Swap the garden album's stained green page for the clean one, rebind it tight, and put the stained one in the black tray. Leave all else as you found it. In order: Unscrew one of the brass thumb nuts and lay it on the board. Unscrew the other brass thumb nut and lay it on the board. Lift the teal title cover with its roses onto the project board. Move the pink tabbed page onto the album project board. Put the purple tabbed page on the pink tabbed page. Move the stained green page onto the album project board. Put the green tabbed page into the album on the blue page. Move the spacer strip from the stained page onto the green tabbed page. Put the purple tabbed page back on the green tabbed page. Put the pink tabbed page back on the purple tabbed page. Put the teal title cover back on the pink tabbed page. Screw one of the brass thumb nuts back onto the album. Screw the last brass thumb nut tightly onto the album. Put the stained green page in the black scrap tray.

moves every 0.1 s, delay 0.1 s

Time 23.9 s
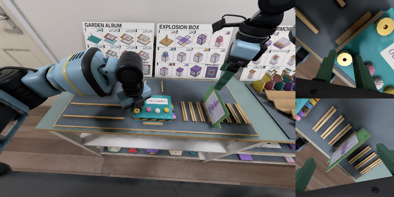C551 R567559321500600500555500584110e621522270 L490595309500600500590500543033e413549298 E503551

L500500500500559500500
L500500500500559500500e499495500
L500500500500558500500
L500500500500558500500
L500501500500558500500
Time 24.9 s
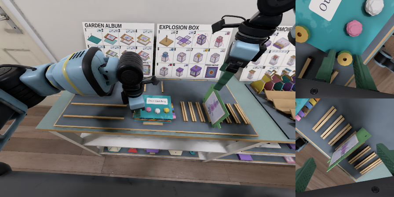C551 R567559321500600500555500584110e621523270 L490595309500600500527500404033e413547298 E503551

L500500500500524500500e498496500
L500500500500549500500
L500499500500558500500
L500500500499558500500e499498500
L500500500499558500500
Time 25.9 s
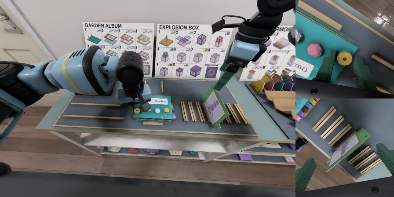C551 R567559321500600500555500584110e621523270 L490595309499600500401499485033e413545298 E503551

L500500500500558500500
L500500500500558500500e499496500
L500500500499558500500
L500500500499554500486
L500500500500534499500
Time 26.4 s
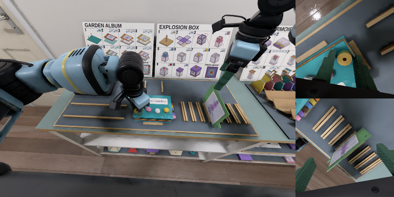C551 R567559321500600500555500584110e621523270 L490595309499600500434499575033e413544298 E503551

hold
L500500500500501500500
L500500500500496501500
L500500500500476500500
L500500500500453500500e499499500
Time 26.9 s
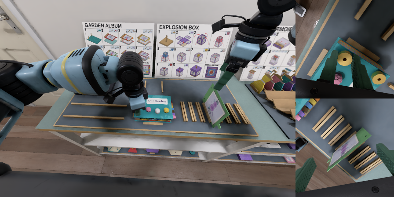C551 R567559321500600500555500584110e621523270 L490595309500600500467500595025e413544298 E503551

L500500500500443500500
L500500500500442500500
L500500500500442500500e500500500
L500500500500442500500
L500500500500442500500
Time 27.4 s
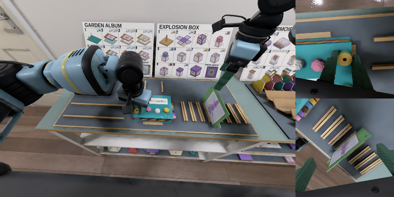C551 R567559321500600500555500584110e621523270 L490595309500600500403500523025e413545298 E503551

L500500500500442501500
L500500500500442501500e500500500
L500500500500441500500
L500500500500441500500
L500500500500442500500e500500500
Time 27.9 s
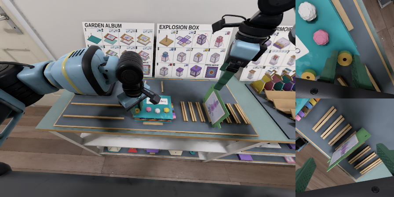C551 R567559321500600500555500584110e621523270 L490595309500600500428500431025e413546298 E503551

L500500500500442500500
L500500500500442500500
L500500500500442501500e500502500
L500500500500442501500
L500500500500442500500e500500500
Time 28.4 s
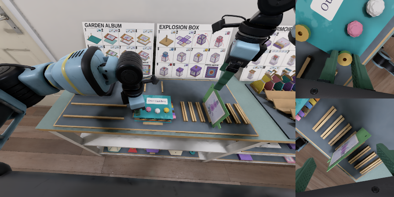C551 R567559321500600500555500584110e621523270 L490595309500600500540500408025e413547298 E503551

L500500500500441500500
L500499500500441500500
L500499500501442500500
L500500500501442500500e500500500
L500499500500442500500
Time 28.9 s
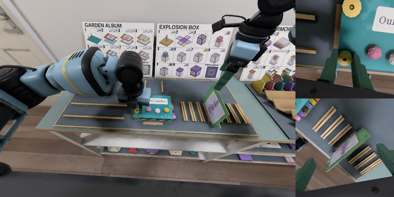C551 R567559321500600500555500584110e621523270 L490595309500600500600500495025e413548298 E503551

L500499500500442500500
L500499500500442500500e501502500
L500499500500441500500
L500499500500445500500
L500500500500466500500
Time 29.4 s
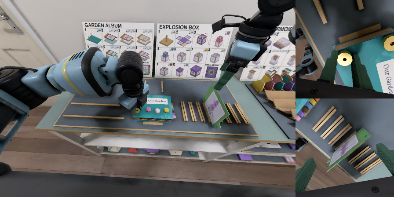C551 R567559321500600500555500584110e621523270 L490595309500600500549500587025e413549298 E503551

L500500500500489500510
L500500500500499500508
L500500500500500500500
hold
L500500500500504500500
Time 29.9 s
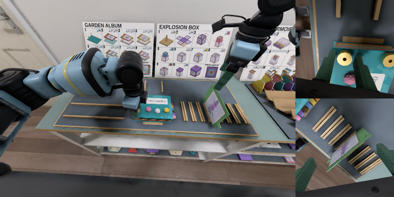C551 R567559321500600500555500584110e621523270 L490595309500600500521500598033e414550298 E503551

L500500500500523500500e501494501
L500500500500544500500
L500500500500553500500
L500500500500555500500
L500500500500555500500e499496500
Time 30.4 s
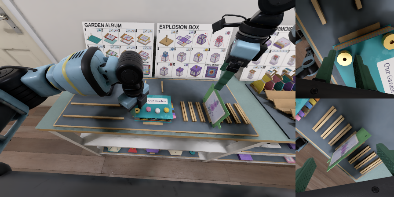C551 R567559321500600500555500584110e621522270 L490594309500600500569500572033e413549298 E503551

L500500500500555500500
L500500500500555500500
L500500500499555500500
L500500500500555500500e499497500
L500500500500551500486
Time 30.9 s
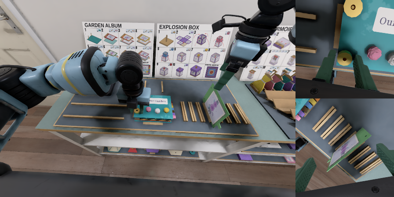C551 R567559321500600500555500584110e621523270 L490594309501600500597499476033e413548298 E503551

L500500500500532500500
L500500500500511500500
hold
L500500500500496500493
L500500500500477500504
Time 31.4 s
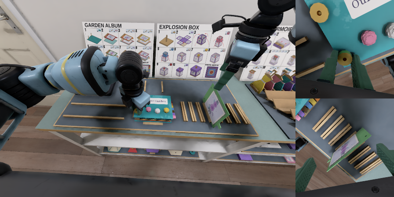C551 R567559321500600500555500584110e621523270 L490595309501600500574500433025e413547298 E503551

L500500500500456500500e500500500
L500500500500447500500
L500500500500445500500
L500500500500445500500e500501500
L500500500500445500500
